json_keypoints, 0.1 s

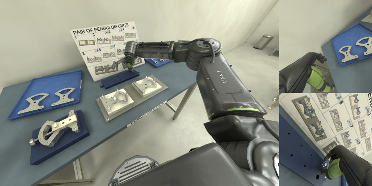R 661 -154 30, 12 -29 -95, 96 28 4, 13, tips 14 27 125, 15 67 126, 7 43 74, -10 40 66, -22 39 60. L 420 481 181, 1 0 -100, -96 -26 -1, 80, tips 15 1 124, 24 -95 125, 7 -94 125, -10 -40 66, -22 -39 60. Base. Camera 96 -24 407, 64 -22 -74, -33 -94 0
{"right": {"points": [646.2, -118.7, 143.8, 645.4, -158.3, 29.3, 677.0, -149.2, 30.7], "thumb": [14.1, 27.3, 124.6], "index": [14.9, 67.3, 125.9], "middle": [6.6, 43.1, 73.6], "ring": [-10.1, 40.0, 66.0], "little": [-21.6, 38.6, 59.5]}, "left": {"points": [418.7, 481.3, 301.0, 371.1, 467.4, 180.7, 467.9, 493.9, 181.2], "thumb": [15.0, 0.9, 124.3], "index": [24.1, -94.9, 125.3], "middle": [6.7, -94.1, 125.1], "ring": [-9.9, -40.2, 66.1], "little": [-21.6, -38.7, 59.6]}, "base": [0.0, 0.0, 0.000]}

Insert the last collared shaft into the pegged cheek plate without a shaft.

{"right": {"points": [646.2, -119.2, 142.6, 646.4, -158.5, 28.2, 675.7, -150.1, 29.5], "thumb": [15.1, 30.2, 124.6], "index": [15.3, 63.7, 125.9], "middle": [6.5, 43.2, 73.9], "ring": [-10.2, 39.9, 66.0], "little": [-21.3, 38.5, 59.5]}, "left": {"points": [419.1, 481.2, 300.8, 371.3, 467.3, 180.6, 468.2, 493.8, 181.0], "thumb": [15.0, 0.8, 124.3], "index": [24.0, -95.6, 125.2], "middle": [6.8, -93.9, 125.1], "ring": [-9.9, -40.2, 66.3], "little": [-21.3, -38.8, 58.7]}, "base": [0.1, -0.2, 0.000]}
